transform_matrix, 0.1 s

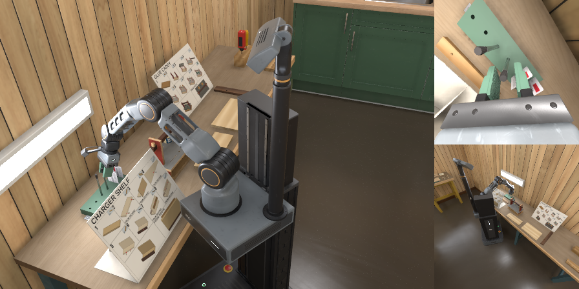R 311 -484 122, 36 0 -93, -1 -100 0, 28. Base. Camera 709 927 1305, -45 -65 -61, -80 60 -5
matrix: 0.931 -0.010 0.364 0.311 -0.011 -1.000 -0.001 -0.484 0.364 -0.003 -0.931 0.122; gripper: 0.028
base: 0.000 0.000 0.000

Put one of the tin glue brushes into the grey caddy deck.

matrix: 0.929 -0.010 0.369 0.315 -0.010 -1.000 -0.002 -0.484 0.369 -0.002 -0.929 0.114
